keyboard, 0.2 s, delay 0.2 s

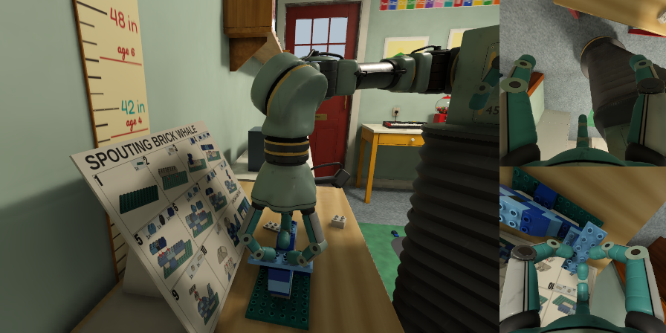R 49 236 346, 0 100 1, -23 1 -97, 24, tips 0 -24 132, 16 9 133, -16 9 133. L 362 9 308, 0 100 0, -53 0 85, 142, tips 0 82 147, 71 -41 147, -71 -41 147. Base. Camera 334, 0 27 96, 100 0 0

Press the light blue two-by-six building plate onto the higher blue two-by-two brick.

R> x9 thumb 0 1 0
